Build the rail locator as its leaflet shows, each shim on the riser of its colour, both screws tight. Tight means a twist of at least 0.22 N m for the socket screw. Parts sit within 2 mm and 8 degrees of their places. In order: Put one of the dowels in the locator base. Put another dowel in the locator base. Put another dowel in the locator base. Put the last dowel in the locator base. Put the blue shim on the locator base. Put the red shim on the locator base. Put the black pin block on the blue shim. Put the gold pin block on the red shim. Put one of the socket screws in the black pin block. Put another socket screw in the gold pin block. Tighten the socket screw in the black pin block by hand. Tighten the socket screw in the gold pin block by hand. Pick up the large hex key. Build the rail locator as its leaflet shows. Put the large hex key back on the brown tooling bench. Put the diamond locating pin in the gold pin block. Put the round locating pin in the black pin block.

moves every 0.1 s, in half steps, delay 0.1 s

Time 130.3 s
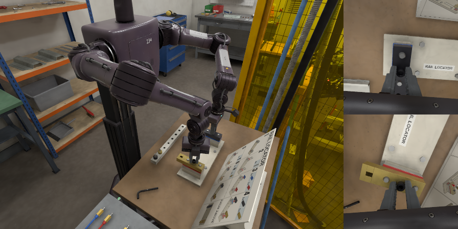C537 R525667386500600500599500485015e476551353 L555668434500600500446499416015e563575503

hold
R500500500500520500500 L498498502500520500500
R500500500500552500500 L498498502500550500500
R500500500500578500500 L498498502500578500500
R500500500500596500500 L498498502500596498500
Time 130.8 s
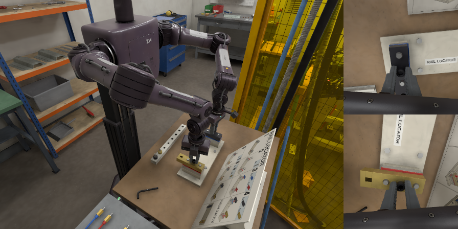C537 R525668386500600500592500460015e476553352 L555668434500600500426499432015e563574503

R500500500500606500500 L498498502500604498500e503480486
R500500500500610500500 L498498502500608500500
R500500500500610500500 L498498502500608500500
R502500500500608500500 L498498502500608500500e502478488
R502500500500608500500e495526497 L498498502500608498500
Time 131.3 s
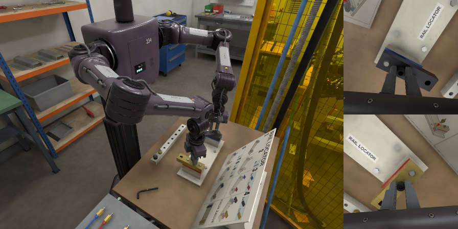C537 R525668386499600500516500401015e472561349 L555668434500600500403500526015e564569501

R502500500500610498500 L498498502500606498500
R502500498498610498500 L498498502500606500500
R502500498500608500500 L498498502500608500500e500476488
R502500498500608500500 L498498502500608500500
R502500498498610500500e494520499 L498498502500606500500
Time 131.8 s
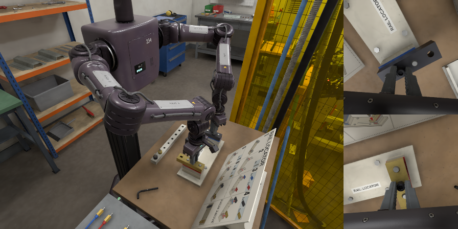C537 R525668386499600501424500435015e470569347 L555668434500600500472500596015e564563498

R502500498498610500500 L498498502500606500500
R500500498498608500500e498512502 L498498502500608500500e496472481
R500500498500608498500e500502500 L498498502498608500500
R500500498500610500500 L498498500498608500500
R500500498498610500500e504500503 L498498500500606500500
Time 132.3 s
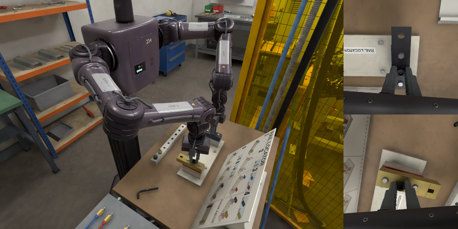C537 R525668386500600501405500531015e468573347 L555668434500600500568501574015e563556494

R500498498498608500500 L498498500500606498500e498490489
R500500498500608500500e504496503 L498498500500608500500e500510502
R500498500500610498500 L498498500500608500500
R500500500500610500500e502500502 L498498500498608500500e498502498
R500500500500608500500e505496503 L498498500500606500500
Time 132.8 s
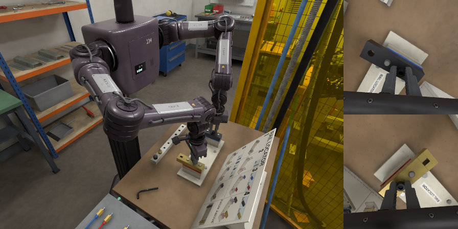C537 R525668386500600500478500598015e468574347 L555668434500600500598500480015e563553493

R500500500500602500500 L498498500500600500500e500504498
R500498500500594498500 L498498500500592500500
R500498500500566498500 L498498500498564500500
R500498500500528498500 L498498502498528500500
L498498502500506500500
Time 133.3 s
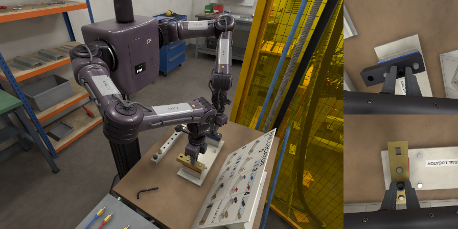C537 R525668386500600500553500585015e467576347 L555668434500600500556500417015e563552492

hold
R500498500500502500510 L498498502500500500510
R500498500500502500506 L498498502500500500505
R500498500500500498500
hold
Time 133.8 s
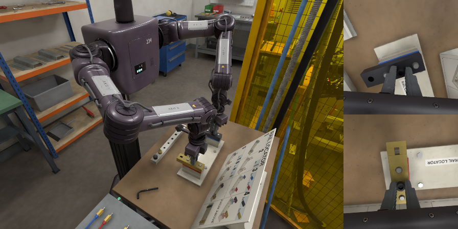C537 R525668386500600500554500584023e467576347 L555668434500600500555500417025e563552492

hold
R498500502
hold
hold
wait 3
R498498502500480500500 L498498500500480500500
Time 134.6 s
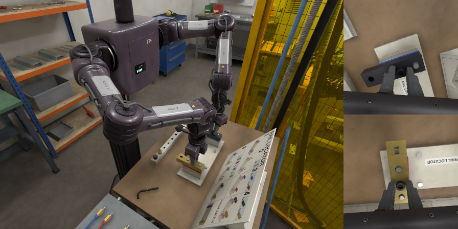C537 R525668386500600500554500584021e467576347 L555668434500600500555500417020e563552492

R498498502500448500500e508484502 L498498500500450500500
R498498502500422500500 L498500502500422500500
R498498500498404500500 L498500502500404500500
R498498502498396498500 L500498502500396500500
R498498502500394500500e511474504 L500498502500392500500
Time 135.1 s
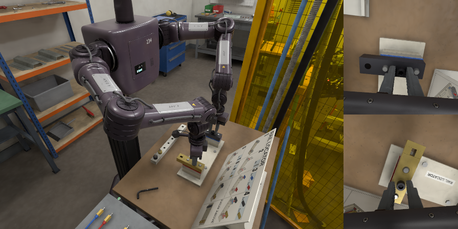C537 R525668386500600500492500600021e469571347 L555668434500600500594500467020e564558496

R498500500500394500500 L498500502500392500500
R498498500500392500500 L498500502500394500500
R496498499500392500500e513474507 L496500501500394500500
R498498500500392498500 L498498500500392500500
R498500502500394498500 L498498500500392500500
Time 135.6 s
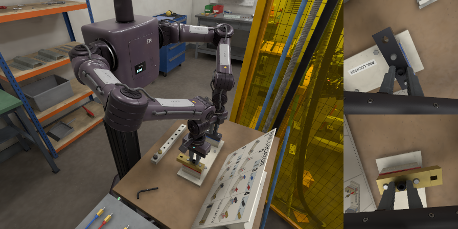C537 R525668385500600500416500554021e471565348 L555668434500600500583500555020e564564499

R498498502498394500500e514472513 L498498502500392500500e498518500
R498498502498392500500 L498498502500394500500
R498498500500392500500 L498498502500394500500
R496498499500394500500e514470513 L498500502500394500500
R498498500500394498500 L498500500500392500500
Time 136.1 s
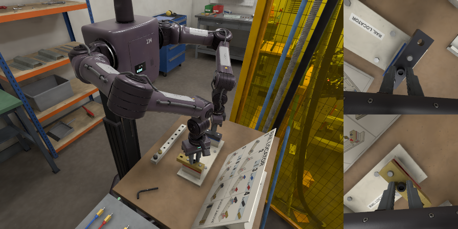C537 R525668386500600500410500455021e474558350 L555668434500600500496500600020e564570501

R498498502500394498500 L498498500500392500500
R498500502500392500500e510486510 L496498499500394500500e498514498
R498498500500392500500e507492507 L498498502500394500500e501496494
R496500499500394500500e505500505 L498498502500394502500
R496498501500394498500e502504500 L496498499500392502500e500502498
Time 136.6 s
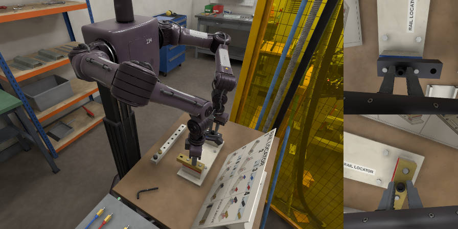C537 R525668386500600500502500400021e477552353 L555668434500600499408500539020e563574503

R498498502500394498500e502500502 L498500500502392500500e500498492
R498498500500392500500e504504503 L498498500500392500500
R498498500500392500500e504502503 L496498501500394500500e501498496
R498500502500398500500e502504500 L498500502500400500500
R498498502500408498500 L498498500500408500500
